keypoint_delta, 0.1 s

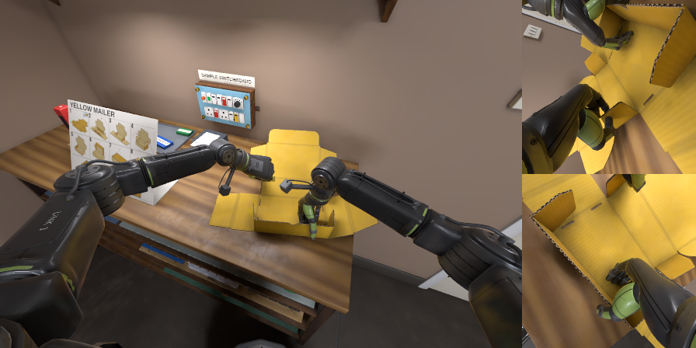R 145 556 339, 6 85 -52, -14 52 84, 52, tips 15 12 124, 21 78 125, 4 79 125, -13 82 122, -28 84 109. L 8 522 523, 7 86 51, -99 -1 15, 0, tips 16 -37 106, 19 -51 108, 7 -45 63, -10 -42 56, -22 -42 51. Base. Head 12 43. Camera 588, 0 69 73, 100 0 0

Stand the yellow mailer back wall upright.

R502511501502487481499509511t500502500i500524498m500517502r500500500l500500500 L495516466504484523504484522t503486492i503512491m500500500r500500500l501501501 B500500500
